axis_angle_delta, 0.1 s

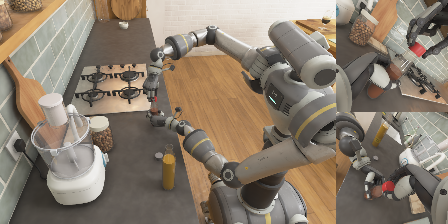R 549 -295 171, 0 0 -100, 45 89 0, 23, tips 13 20 105, 20 56 105, 5 56 105, -8 36 47, -18 35 43. L 553 -303 81, 18 -97 -15, -98 -18 0, 26, tips 13 -17 104, 21 -55 105, 6 -56 105, -9 -36 47, -18 -35 42. Camera 605 566 772, -11 -77 -62, -99 14 1

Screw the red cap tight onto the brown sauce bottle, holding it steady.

right position: 0.0 0.0 -0.1; rotation: 0.00 0.00 -1.00 20.3; gripper: 0.9; thumb: 0.3 2.3 -0.8; index: -0.2 -1.1 -0.4; middle: 0.0 -1.2 -0.5; ring: 0.0 0.0 0.0; little: 0.1 -0.1 0.1
left position: 0.0 0.0 0.0; rotation: -0.30 -0.40 0.87 0.1; gripper: 1.1; thumb: 0.2 -2.2 -0.6; index: -0.2 1.1 -0.4; middle: -0.1 1.0 -0.4; ring: 0.0 0.1 0.0; little: 0.0 0.0 0.0
